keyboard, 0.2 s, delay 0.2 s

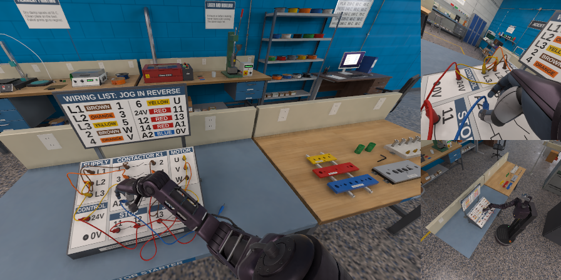R -322 513 343, -41 91 -3, -83 -36 43, 16, tips 13 20 104, 13 59 105, 5 37 58, -9 34 53, -18 33 48. Base. Head -43 35. Camera 669, 0 58 82, 100 0 0

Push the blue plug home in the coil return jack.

> d4 f2 s3 i6 e2 l2 middle 0 0 1
